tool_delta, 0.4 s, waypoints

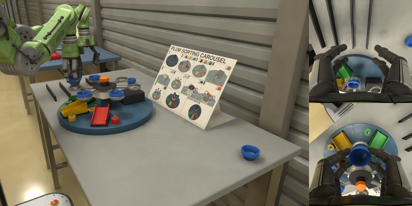R -352 320 1059, 0 100 0, -3 0 100, 41, tips 18 -30 146, 18 26 146, -18 25 145, -18 -28 146. L -363 325 1337, 0 100 0, 85 0 53, 66, tips 18 41 147, 18 -40 146, -18 -40 146, -18 41 147. Base. Camera 489, 0 39 92, 100 0 0

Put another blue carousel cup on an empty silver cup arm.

R499499526500499499486t500506499i500485496m500488497r500518495 L499500500500500500499t500500500i500500500m500500500r500500500 B499500500
